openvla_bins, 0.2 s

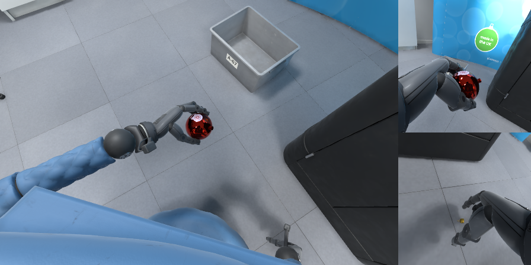R 333 459 811, -22 19 96, 91 40 12, 53, tips 17 -2 124, 28 91 126, 6 44 75, -13 40 67. L 0 -14 576, 80 31 51, -24 95 -20, 71, tips 17 -7 123, 28 -93 125, 6 -95 124, -16 -89 121. Head 15 69. Camera 969, 0 -36 -93

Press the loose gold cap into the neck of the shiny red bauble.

128 128 128 127 129 131 112 128 134 128 128 124 128 128 128 128 128 128 128 128 128 128 128 128 128 149 128 128 128 128 128 128 128 128 128 128 128 128 128 128
